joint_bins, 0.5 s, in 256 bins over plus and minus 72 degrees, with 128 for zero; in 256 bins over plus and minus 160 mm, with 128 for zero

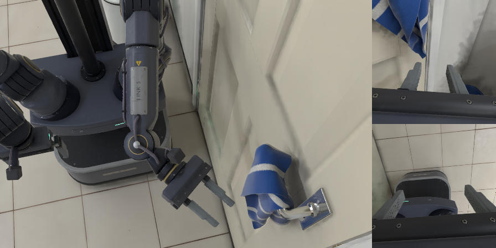R joints -27 10 4 92 -18 89 33, 376 -121 773, 0 0 -100, 0 -100 0, 110. L joints -49 27 -40 96 -100 50 113, 615 270 844, 78 61 -17, 61 -79 0, 45. Torso joints 133. Camera 766 160 1645, -42 9 -90, 22 98 0

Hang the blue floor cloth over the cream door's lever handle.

128 128 128 128 128 128 128 255 113 123 132 152 126 147 143 104 128
